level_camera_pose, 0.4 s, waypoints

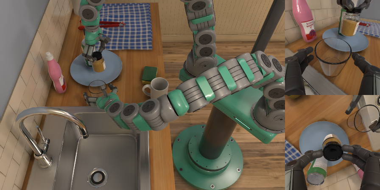R -211 782 852, -1 100 -4, -47 -4 -88, 42, tips 0 -30 131, 12 29 131, -12 29 131. L -200 866 713, -48 38 79, 85 0 52, 100, tips 0 60 145, 12 -57 147, -12 -58 147. Camera 1847, 0 78 62, 100 0 0
R447696463499600496453496412042t500500500i500500500m500500500 L450716428452538579585500552100t500500500i500500500m500500500

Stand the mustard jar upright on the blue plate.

R447708470499600497453497412027t500521489i500483494m500481493 L457701427451545574583499556106t500502500i500496500m500496500
